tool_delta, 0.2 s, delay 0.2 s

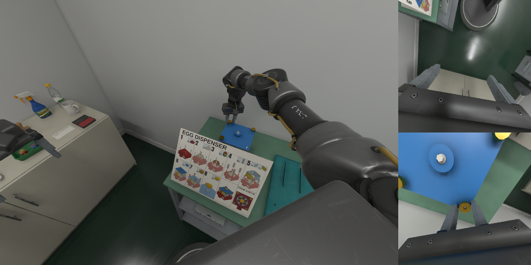R 186 589 648, 0 100 0, -99 0 -15, 31. L -403 316 166, 0 100 0, -39 0 -92, 110. Base. Camera 755, 0 73 69, 100 0 0

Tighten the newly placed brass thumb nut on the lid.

R501501500500500391500 L500500500 B500500500
